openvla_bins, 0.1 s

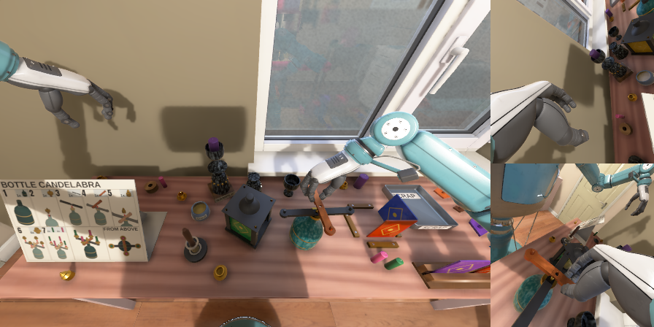R 197 90 449, -1 76 65, -100 2 -4, 13, tips 15 32 125, 21 60 126, 4 60 126. L -375 -111 397, -23 52 82, -71 49 -50, 50, tips 15 -14 125, 21 -79 125, 4 -80 125. Base. Head 0 44. Camera 577, 0 -72 -69

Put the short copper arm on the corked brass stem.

128 129 130 128 129 129 1 128 128 128 128 128 128 128 128 128 128 128 128 128 128 128 134 128 128 128 128 128 128 128 128 128 128 128 128 128 128
